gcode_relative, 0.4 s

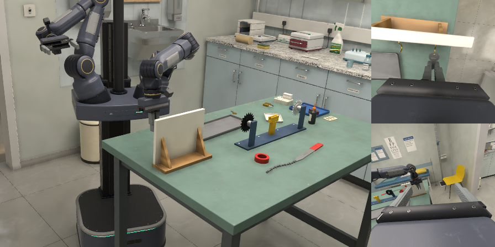R 253 -284 361, 96 27 -7, 26 -96 -12, 110. L 617 14 130, 13 5 -99, 37 -93 0, 7. Base. Camera 2004 -383 712, -87 33 -36, 33 94 6

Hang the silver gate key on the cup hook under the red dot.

T1 G91 G1 X-0.1 Y0.3 Z0.1
T2 G91 G1 X0.3 Y0.3 Z7.2 A-1.7 B4.2 C-0.2 S0.0
